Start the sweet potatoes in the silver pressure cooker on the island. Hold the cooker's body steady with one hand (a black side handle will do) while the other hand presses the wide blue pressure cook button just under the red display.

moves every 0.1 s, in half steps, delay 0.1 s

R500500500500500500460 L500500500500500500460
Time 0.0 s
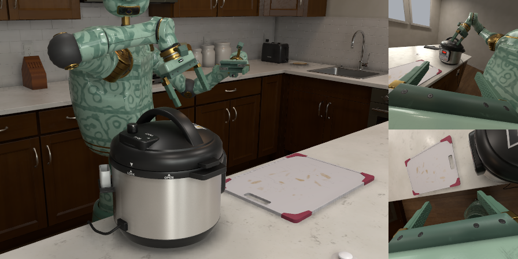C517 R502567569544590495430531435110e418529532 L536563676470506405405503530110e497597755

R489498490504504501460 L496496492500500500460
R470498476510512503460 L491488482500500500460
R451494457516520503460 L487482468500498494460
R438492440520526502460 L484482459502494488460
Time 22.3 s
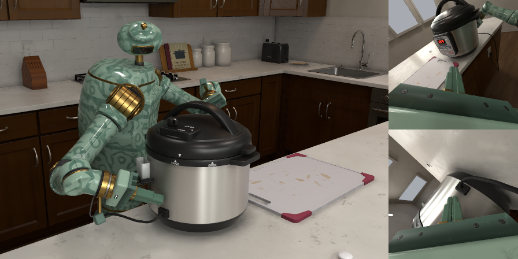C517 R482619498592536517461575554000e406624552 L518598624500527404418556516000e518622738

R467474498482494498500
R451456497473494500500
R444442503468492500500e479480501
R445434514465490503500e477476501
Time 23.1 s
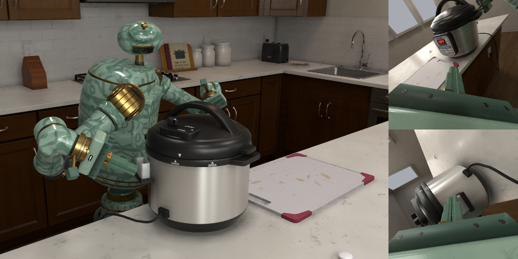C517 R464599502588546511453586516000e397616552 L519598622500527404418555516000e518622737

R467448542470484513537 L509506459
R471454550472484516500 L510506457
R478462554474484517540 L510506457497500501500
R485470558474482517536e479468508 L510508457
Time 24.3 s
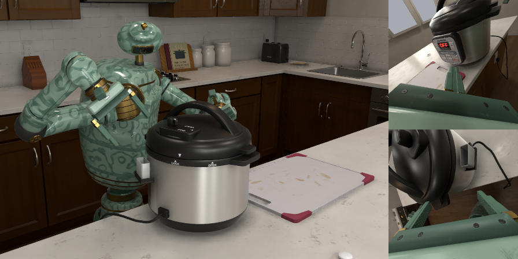C517 R460583536560580505432554450110e380589559 L525603595497525403416553516000e519622714

R518502548481476519500e501444498 L507506458499500502500
R519502546481476519500e505442497 L507508458
R520502542484476518500e508440496 L507508458
R517502537486476517500e509444497 L507508460497498501500
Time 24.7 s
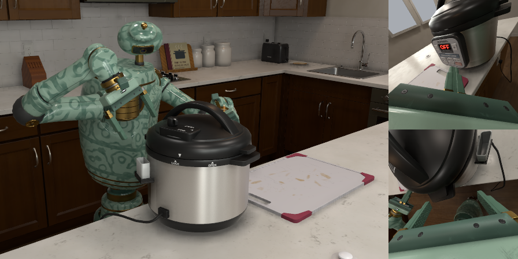C517 R465584546546589502436535432110e380576559 L527604586497524403416552516000e517620706

R515502532487480513500e511450499 L503506465
R513502525491484510500e511460499 L500506473
R509500518493488508500e509468499 L500502481500500500500
R503500509e504484499
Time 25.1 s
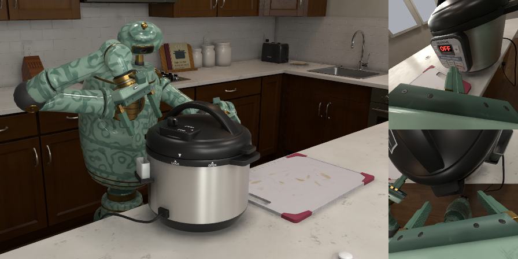C517 R468585552537593500444522420110e382564559 L527606578497523403415551515000e515619698

R501498504 L501500498
hold
R500500500500500500500
R500500500
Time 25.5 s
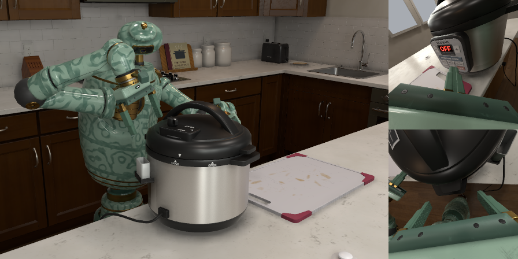C517 R468584553536593500444522420110e383563559 L528606578497523403415551515000e515619698

R502500501
R520498504e520502477
R538500506e538504455
R542502512e539498458
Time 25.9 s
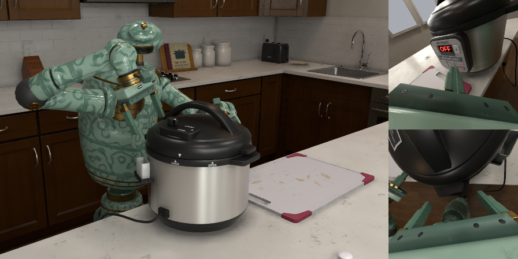C517 R471584553536593500445522420110e384563557 L527606578497523403415551515000e515619698

R534502517
R523500520
R517498520
R513500517
